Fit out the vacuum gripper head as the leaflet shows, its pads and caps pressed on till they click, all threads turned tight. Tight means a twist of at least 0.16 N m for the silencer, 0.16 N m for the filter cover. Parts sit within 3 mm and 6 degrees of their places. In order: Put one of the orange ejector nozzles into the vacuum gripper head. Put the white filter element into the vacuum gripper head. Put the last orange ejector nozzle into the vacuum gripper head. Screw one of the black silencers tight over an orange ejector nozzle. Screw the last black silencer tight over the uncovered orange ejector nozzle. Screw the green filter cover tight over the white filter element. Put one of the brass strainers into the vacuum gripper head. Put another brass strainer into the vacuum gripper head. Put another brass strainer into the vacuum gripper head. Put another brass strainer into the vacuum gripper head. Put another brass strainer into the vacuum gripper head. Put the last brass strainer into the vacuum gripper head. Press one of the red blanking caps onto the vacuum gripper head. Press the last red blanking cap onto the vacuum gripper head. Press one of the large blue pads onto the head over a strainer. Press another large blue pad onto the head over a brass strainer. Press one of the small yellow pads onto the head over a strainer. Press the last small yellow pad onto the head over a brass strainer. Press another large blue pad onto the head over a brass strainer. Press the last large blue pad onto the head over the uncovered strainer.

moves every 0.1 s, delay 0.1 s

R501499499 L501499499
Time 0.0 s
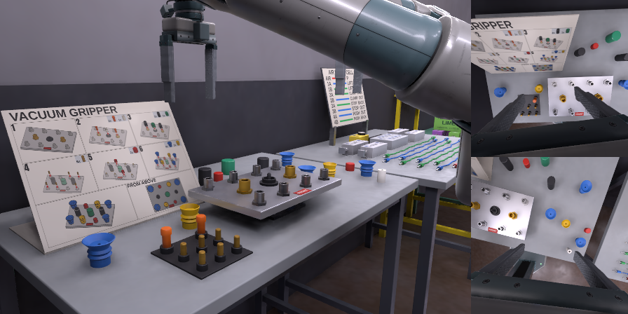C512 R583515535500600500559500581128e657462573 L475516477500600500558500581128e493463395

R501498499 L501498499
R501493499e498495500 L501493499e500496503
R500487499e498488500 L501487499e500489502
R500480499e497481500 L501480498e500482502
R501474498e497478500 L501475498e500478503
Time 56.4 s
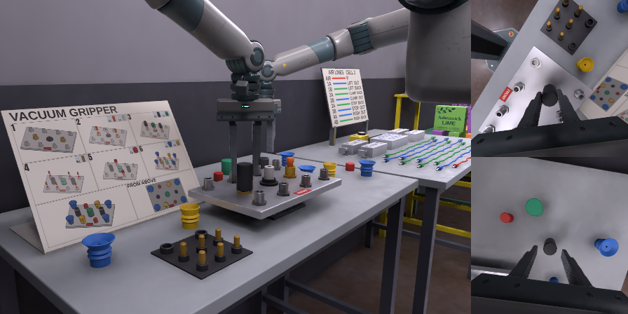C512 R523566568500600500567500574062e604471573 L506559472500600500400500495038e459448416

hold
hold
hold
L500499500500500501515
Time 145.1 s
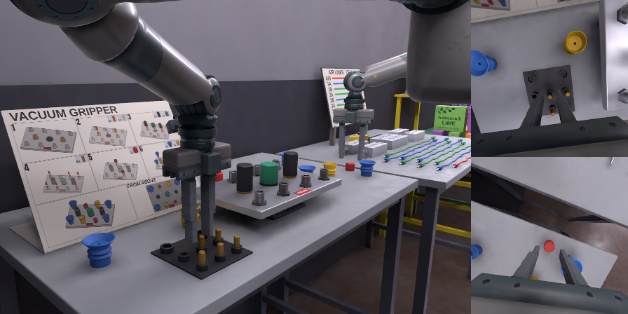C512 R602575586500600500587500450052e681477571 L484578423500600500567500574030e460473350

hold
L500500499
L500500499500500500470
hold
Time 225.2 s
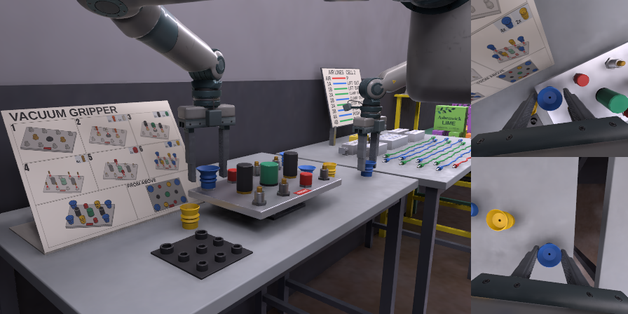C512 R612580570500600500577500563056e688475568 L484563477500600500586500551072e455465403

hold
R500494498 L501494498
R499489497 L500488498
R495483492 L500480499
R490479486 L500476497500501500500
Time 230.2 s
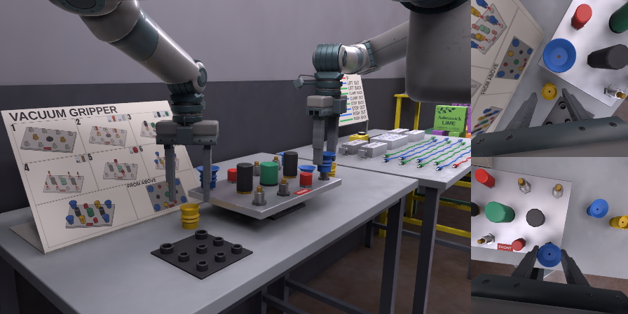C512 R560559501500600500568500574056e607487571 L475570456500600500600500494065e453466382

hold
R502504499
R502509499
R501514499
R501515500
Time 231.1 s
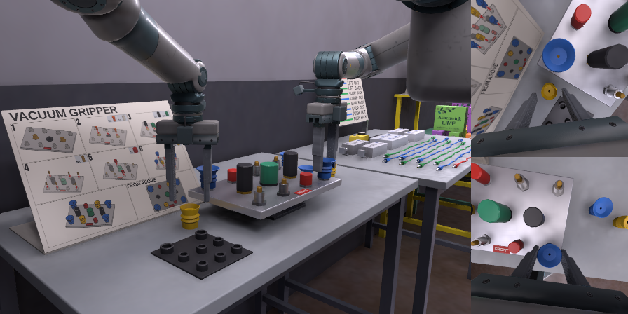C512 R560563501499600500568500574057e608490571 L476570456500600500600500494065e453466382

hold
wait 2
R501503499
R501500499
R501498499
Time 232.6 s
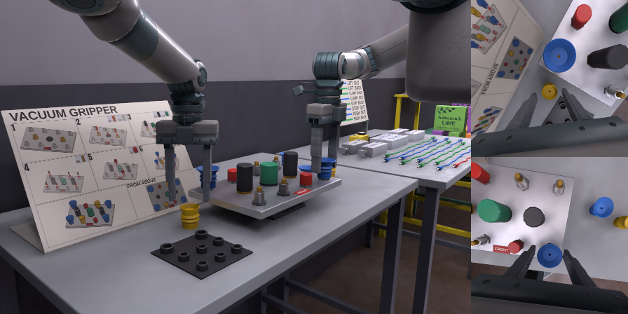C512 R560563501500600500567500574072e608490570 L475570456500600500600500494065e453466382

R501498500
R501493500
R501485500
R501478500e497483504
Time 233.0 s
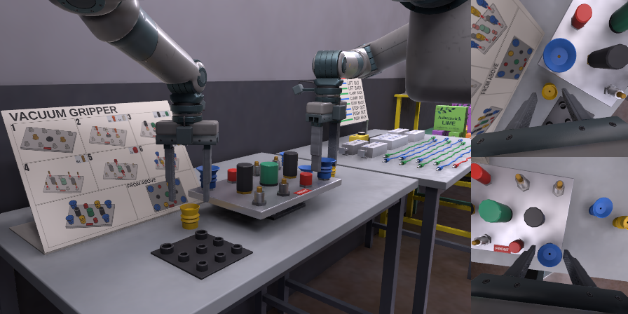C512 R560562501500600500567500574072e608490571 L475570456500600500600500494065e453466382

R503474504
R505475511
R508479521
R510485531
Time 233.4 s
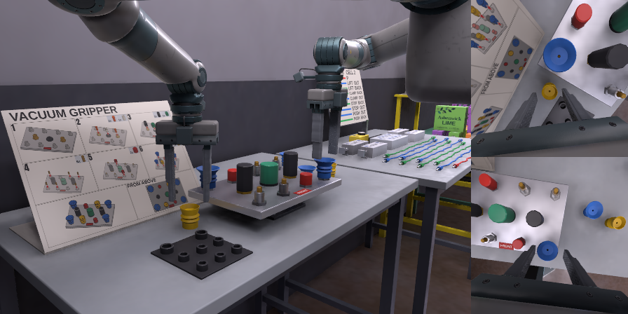C512 R560553504500600500567500574072e608483572 L475570456500600500600500494065e453466382

R514492539500500500493
R516498546
R518503551
R519508555
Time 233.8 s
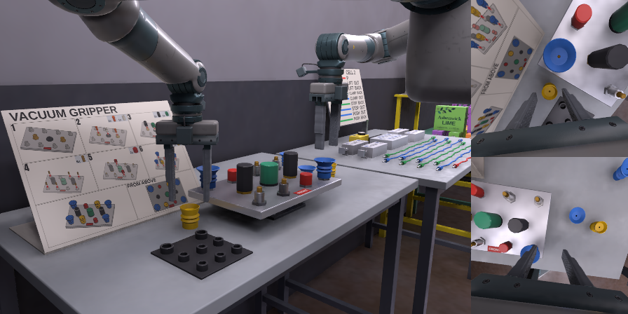C512 R565551518500600500567500574065e623478577 L475570456500600500600500494065e453466382

R520512556
R520515557500500500500e552495501
R520517556e545494499
R519519554e538498497
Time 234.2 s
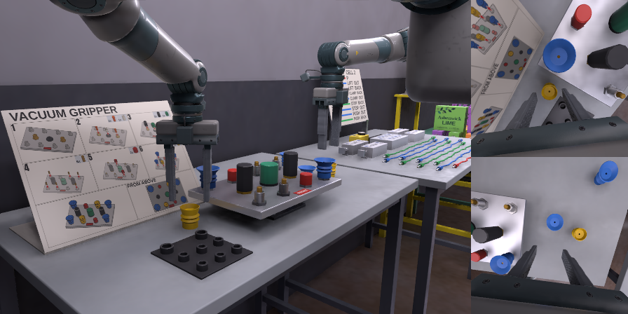C512 R571556538500600499567500574065e643477579 L475570456500600500600500494065e453466382

R517520549e531502496
R515520543e523504496
R513520535e516503497
R510518527
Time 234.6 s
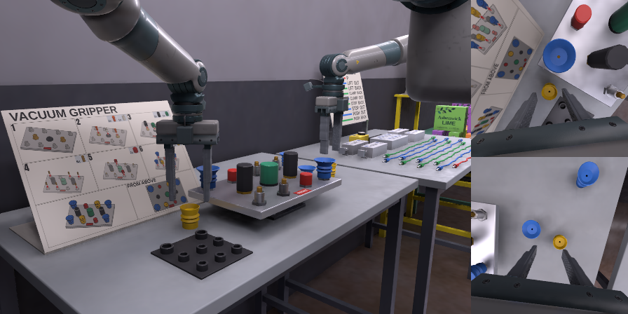C512 R576562554500600499567501574065e656476578 L475570456500600500600500494065e453466382

R507516518501500500500
R504513509
R502509503
hold
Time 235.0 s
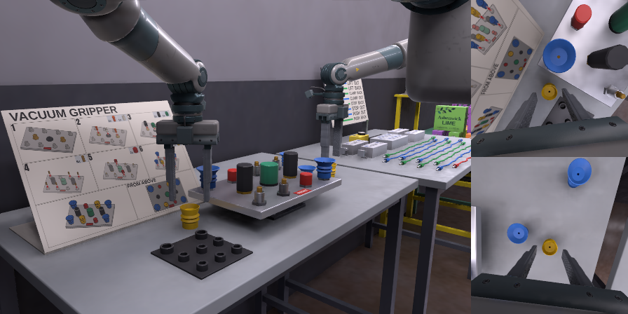C512 R579569562500600500567500574065e659477577 L475570456500600500600500494065e453466382

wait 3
R500499499
hold
R499499498
hold
hold
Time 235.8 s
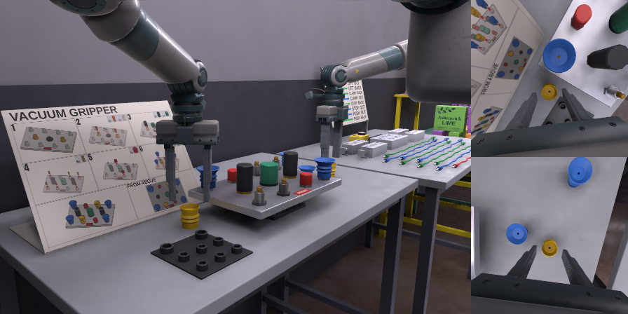C512 R578570562500600500567500574065e659478577 L475570456500600500600500494065e453466382

hold
R500506500
R500512500
R500519500
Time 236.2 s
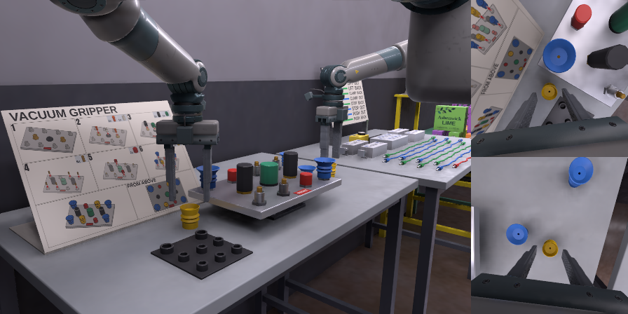C512 R578571562500600500567500574065e659478577 L475570456500600500600500494065e453466382

R500521500
R500519499
R500514499
R500508499
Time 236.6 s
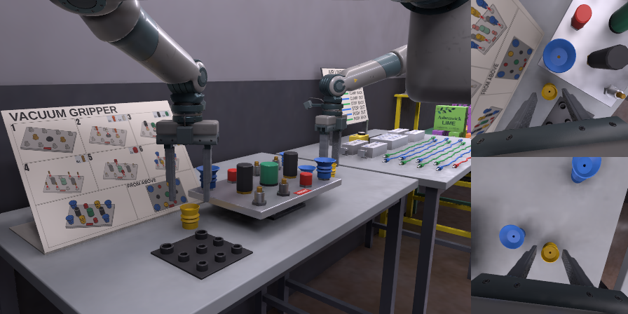C512 R578578562500600500567500574065e657482577 L475570456500600500600500494065e453466382

R500504499
hold
hold
hold
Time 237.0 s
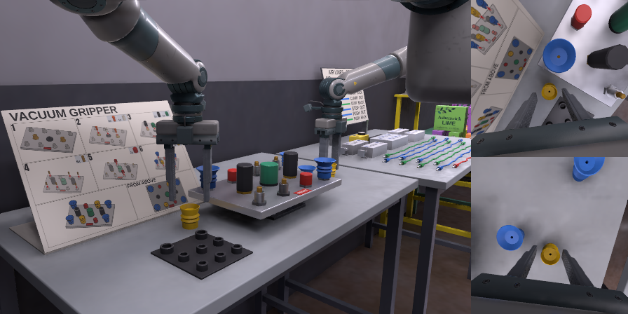C512 R578580562500600500567500574065e657483577 L475570456500600500600500494065e453466382

R501499500500500500467
hold
hold
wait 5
R500494499
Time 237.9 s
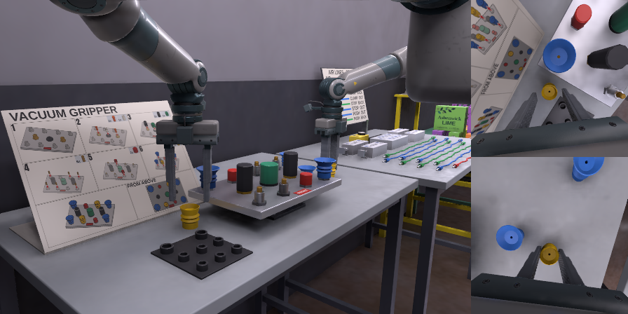C512 R578580562500600500567500574043e657483577 L475570456500600500600500494065e453466382

R499488498
R494479493
R488472488
R480466481
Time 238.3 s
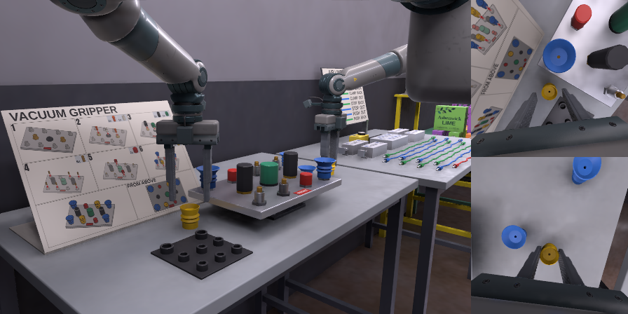C512 R577576562500600500567500574043e657482577 L475570456500600500600500494065e453466382

R472463475
R464463470
R459466466e450491504
R455470463e444492502
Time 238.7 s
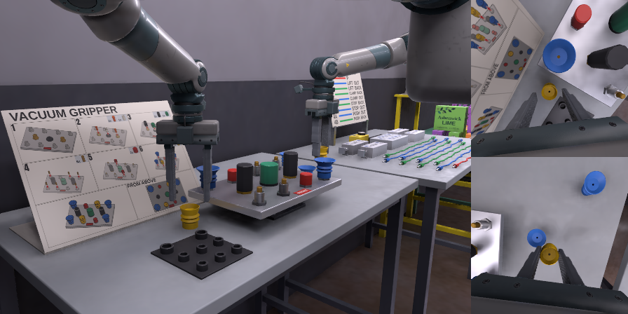C512 R566563553500600500567500574043e648479578 L475570456500600500600500494065e453466382

R453473461e440493499
R451477460e437497495
R450481460e435497491
R449484460e434498487
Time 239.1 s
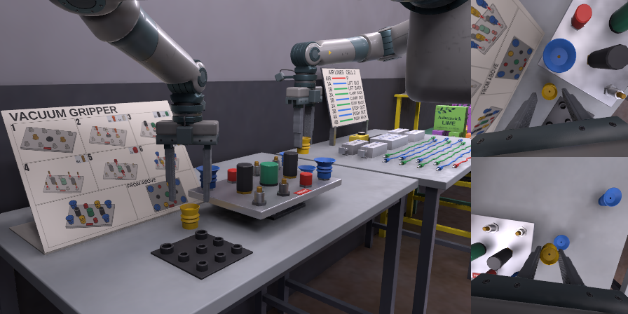C512 R550554539500600500567500574043e627476578 L475570456500600500600500494065e453466382

R449486459e436498484
R450489460e437499480
R451491461
R455494464
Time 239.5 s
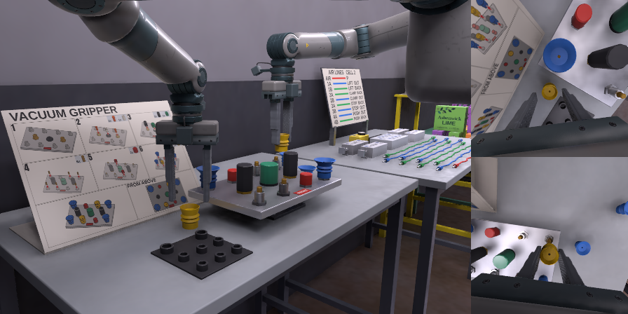C512 R531549524501600500567499574043e604475572 L475570456500600500600500494065e453466382

R460497468
R468500474
R477504481
R487508489
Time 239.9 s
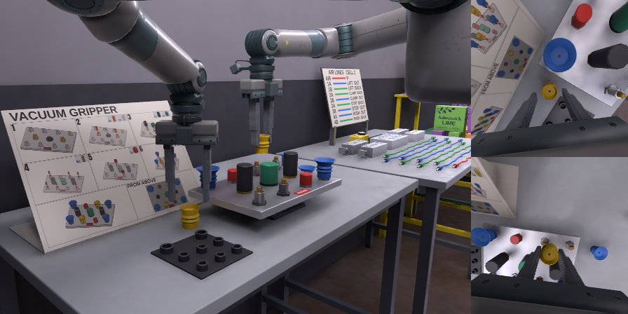C512 R517549513501600500567499574043e587476564 L475570456500600500600500494065e453466382

R495510496
R500509499
R502507500
hold
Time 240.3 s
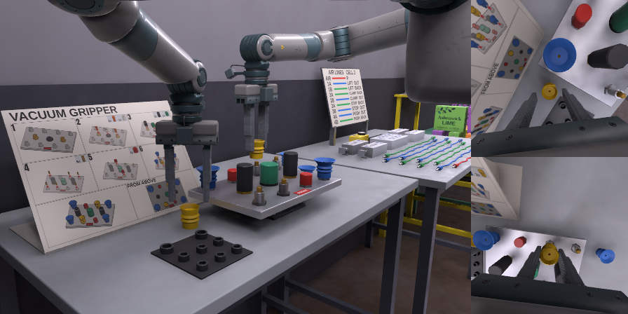C512 R515552511500600500567500574043e583478561 L475570456500600500600500494065e453466382

hold
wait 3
R502499501
R503499501
hold
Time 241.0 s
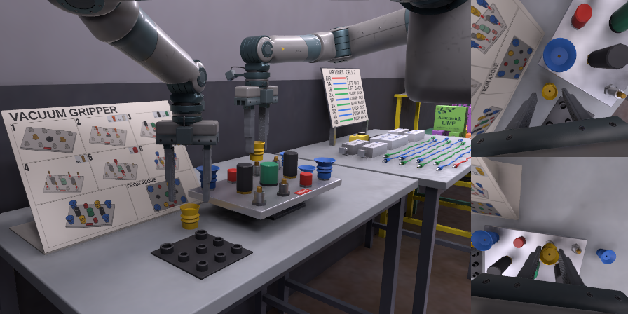C512 R515553511500600500567500574043e583478561 L475570456500600500600500494065e453466382

hold
hold
R501504500
R501508500
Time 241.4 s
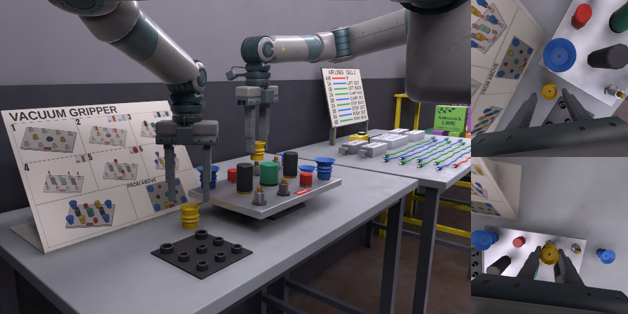C512 R515553512500600500567500574043e584478562 L475570456500600500600500494065e453466382

R502511500
R502509500
R502508500
R501507500
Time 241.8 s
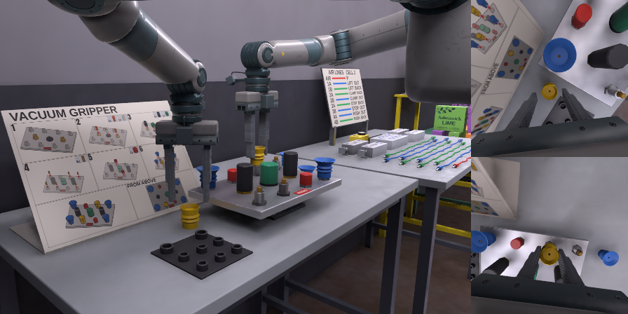C512 R515557512500600500567500574043e584480561 L475570456500600500600500494065e453466382

hold
hold
hold
hold
R502504500
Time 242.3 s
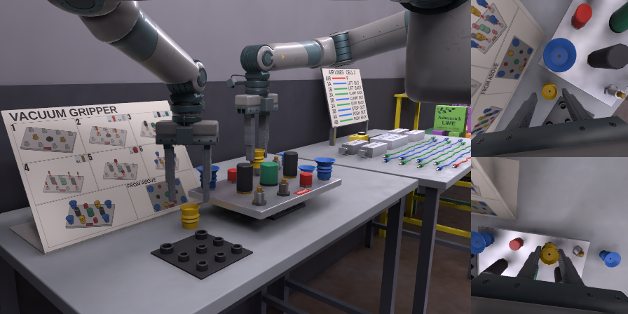C512 R515558512500600500567500574043e584482561 L475570456500600500600500494065e453466382

R501510500
R501514500
R501515500
R502513500
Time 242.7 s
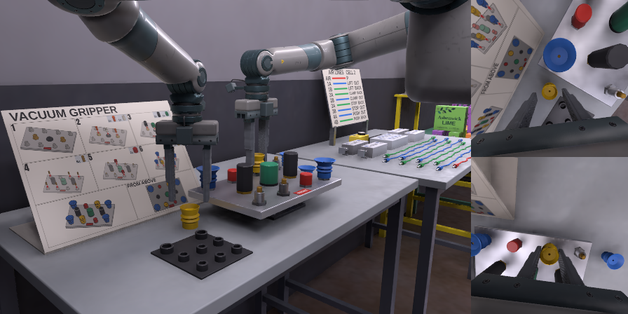C512 R515562512500600500567500574043e584483561 L475570456500600500600500494065e453466382

R502512500
R501512500
hold
hold
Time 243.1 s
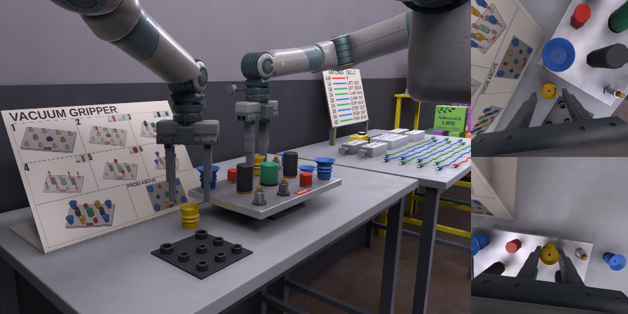C512 R515563512500600500567500574044e584484560 L475570455500600500600500494065e453466382

hold
hold
R502504500
R502500500
R502498500
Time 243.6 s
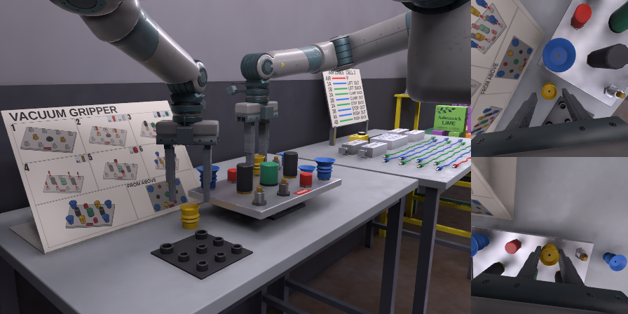C512 R515564512500600500567500574043e584485560 L475570456500600500600500494065e453466382

R502496500
hold
hold
L502505500
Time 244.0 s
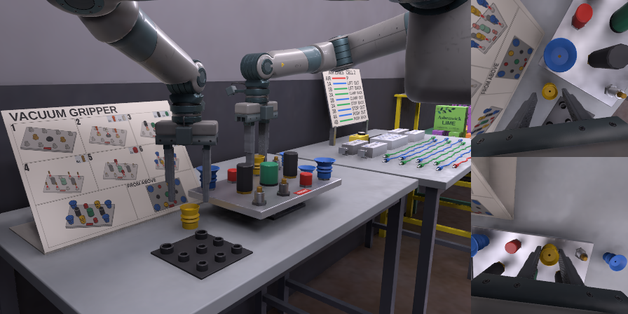C512 R515564512500600500567500574043e584485560 L475570456500600500600500494065e453466382

L502512501e500504507
L502519501
L502521501
L502519500
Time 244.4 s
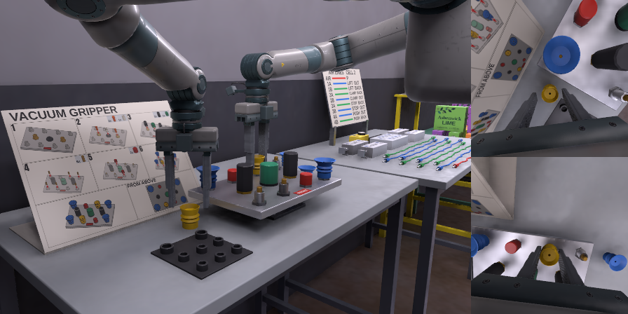C512 R515564512500600500567500574043e584485560 L475574456500600500600500494065e453468383

L502514499
L502508499
L502504500
hold
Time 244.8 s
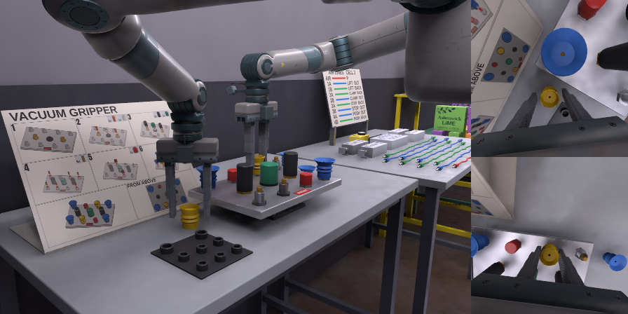C512 R515564512500600500567500574043e584485560 L475580456500600500600500494065e454471385

hold
hold
R501496500500500500516 L502499500500500500467
hold
hold
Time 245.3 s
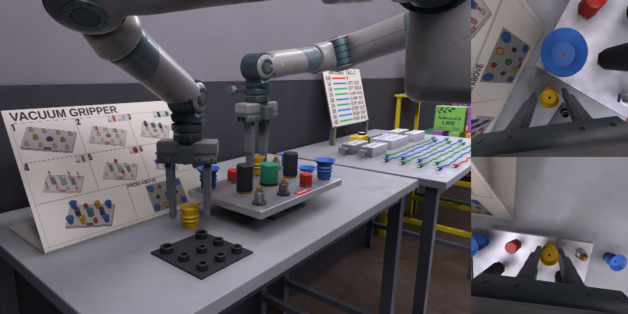C512 R515564512500600500567500574051e584484560 L475580456500600500600500494051e454472385

L501499500
hold
R502500500
hold
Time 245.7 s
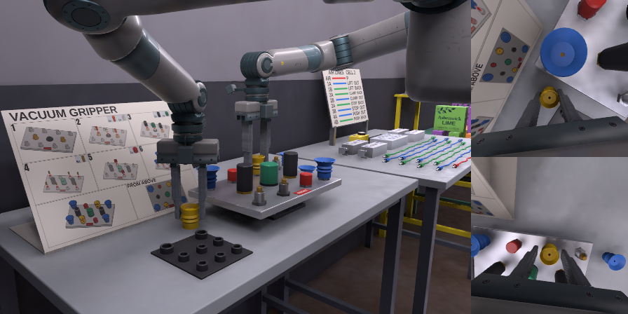C512 R515563512500600500567500574059e584484560 L475580456501600500600499494042e454472385

hold
R502494500 L501494500
R502489500 L502488499
R501480500 L505479496500498501500
R502475501 L510472493500495501500
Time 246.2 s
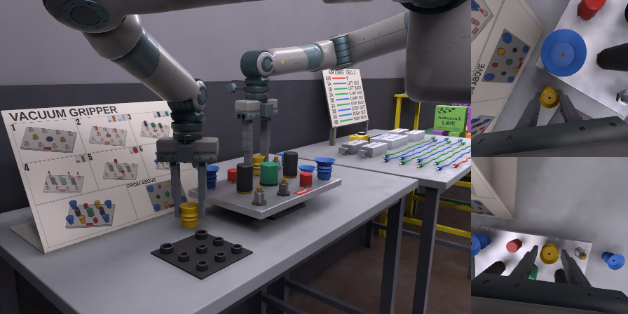C512 R515561512500600500567500574059e584483561 L475579456501600500600499494042e454471384

R505473510 L516465491500490500500
R509477520500501500500 L523462492500485500500e499483493
R514482533500502500500 L532461495500481500500e499482500
R517486544500503500521 L540463499499479500500
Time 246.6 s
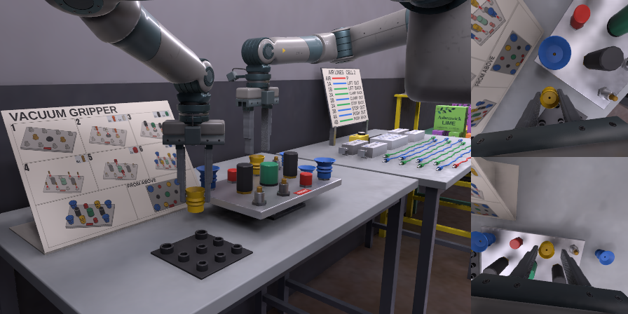C512 R516553515500600500568500574059e586478563 L480568453500600501600500505042e453466380

R521491552500504500500 L547466504499477499500
R523496558500505500500 L552470508499477499500
R524500560500506500500 L555474511500477499500
R524502561500508500500 L557479514500476500500
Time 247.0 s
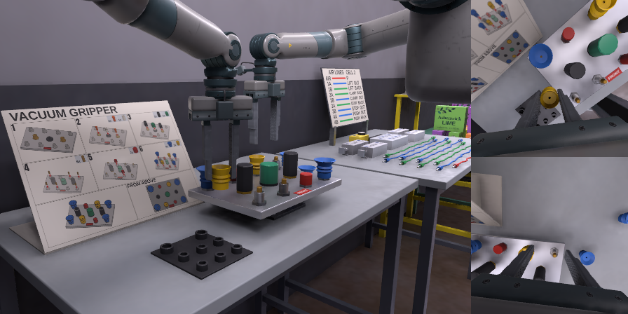C512 R521550529500600500570500571080e598475570 L493557454500600500596500528042e453461386

R525505562500509500500 L556484517500476500500e507499555
R525507561501510500500 L554488519500476499500e510501559
R525510561501511500500 L549492519500478499500e512503555
R524512560501512500500 L543496517500480499500e513505549
